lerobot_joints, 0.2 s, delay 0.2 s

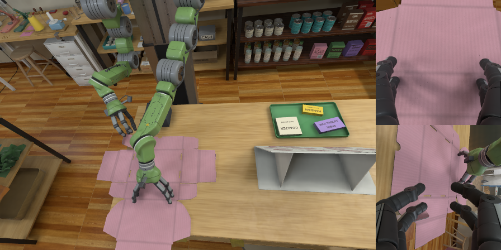R joints 4 -28 37 109 56 -91 10, 512 -107 119, 65 43 -62, 65 10 75, 40, tips 18 -28 147, 18 28 147, -18 28 147, -18 -28 146. L joints -18 44 17 22 2 -58 129, 780 20 25, 59 0 -81, 0 -100 0, 126, tips 19 74 146, 18 -74 147, -18 -76 145, -18 76 145. Torso joints 723. Base. Camera 956 289 829, -54 -15 -83, -5 99 -14
{"right_j1.pos": 3.7, "right_j2.pos": -27.6, "right_j3.pos": 37.1, "right_j4.pos": 109.3, "right_j5.pos": 56.0, "right_j6.pos": -90.6, "right_j7.pos": 9.8, "right_grip.pos": 32, "right_thumb_x.pos": 18.4, "right_thumb_y.pos": -28.1, "right_thumb_z.pos": 146.6, "right_index_x.pos": 18.4, "right_index_y.pos": 27.7, "right_index_z.pos": 146.6, "right_middle_x.pos": -18.4, "right_middle_y.pos": 27.7, "right_middle_z.pos": 146.5, "right_ring_x.pos": -18.4, "right_ring_y.pos": -27.6, "right_ring_z.pos": 146.5, "left_j1.pos": -17.7, "left_j2.pos": 44.5, "left_j3.pos": 17.0, "left_j4.pos": 21.7, "left_j5.pos": 1.9, "left_j6.pos": -57.7, "left_j7.pos": 128.8, "left_grip.pos": 100, "left_thumb_x.pos": 18.8, "left_thumb_y.pos": 73.6, "left_thumb_z.pos": 146.3, "left_index_x.pos": 18.4, "left_index_y.pos": -74.4, "left_index_z.pos": 146.7, "left_middle_x.pos": -18.4, "left_middle_y.pos": -75.6, "left_middle_z.pos": 145.5, "left_ring_x.pos": -18.4, "left_ring_y.pos": 75.8, "left_ring_z.pos": 145.5, "t1.pos": 723.3, "forward.pos": 0.0, "left.pos": 0.0, "turn_left.pos": 0.0}

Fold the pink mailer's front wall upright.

{"right_j1.pos": 6.7, "right_j2.pos": -33.1, "right_j3.pos": 37.3, "right_j4.pos": 108.9, "right_j5.pos": 54.6, "right_j6.pos": -77.5, "right_j7.pos": 36.3, "right_grip.pos": 32, "right_thumb_x.pos": 18.4, "right_thumb_y.pos": -27.8, "right_thumb_z.pos": 146.5, "right_index_x.pos": 18.4, "right_index_y.pos": 27.5, "right_index_z.pos": 146.6, "right_middle_x.pos": -18.4, "right_middle_y.pos": 28.0, "right_middle_z.pos": 146.6, "right_ring_x.pos": -18.4, "right_ring_y.pos": -27.7, "right_ring_z.pos": 146.5, "left_j1.pos": -17.6, "left_j2.pos": 45.2, "left_j3.pos": 14.8, "left_j4.pos": 20.8, "left_j5.pos": 1.9, "left_j6.pos": -56.0, "left_j7.pos": 128.2, "left_grip.pos": 100, "left_thumb_x.pos": 18.8, "left_thumb_y.pos": 74.0, "left_thumb_z.pos": 146.7, "left_index_x.pos": 18.4, "left_index_y.pos": -74.2, "left_index_z.pos": 147.0, "left_middle_x.pos": -18.4, "left_middle_y.pos": -59.6, "left_middle_z.pos": 150.6, "left_ring_x.pos": -18.4, "left_ring_y.pos": 66.2, "left_ring_z.pos": 149.6, "t1.pos": 722.6, "forward.pos": 0.0, "left.pos": 0.0, "turn_left.pos": 0.0}
